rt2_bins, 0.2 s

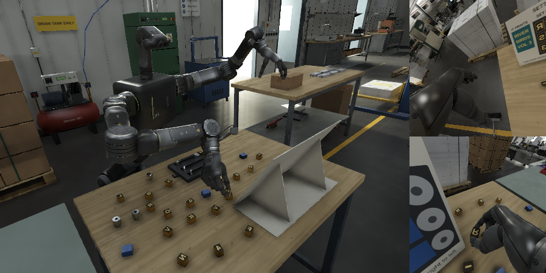R 559 -280 87, 43 6 -90, 14 -99 0, 11, tips 15 27 124, 15 63 126, 7 44 63, -10 42 56, -22 42 51. L 540 339 357, 0 0 -100, -100 1 0, 96, tips 15 12 123, 21 -106 124, 4 -106 125, -13 -107 122, -28 -104 102. Base. Camera 823 -905 612, -43 79 -42, 88 46 -4

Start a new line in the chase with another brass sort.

0 118 142 128 128 128 192 255 128 128 128 128 128 128 128 128 128 128 129 127 128 128 128 128 128 128 128 128 128 0 128 128 128 128 128 128 128 128 128 128 128 128 128 128 128 128 128 128
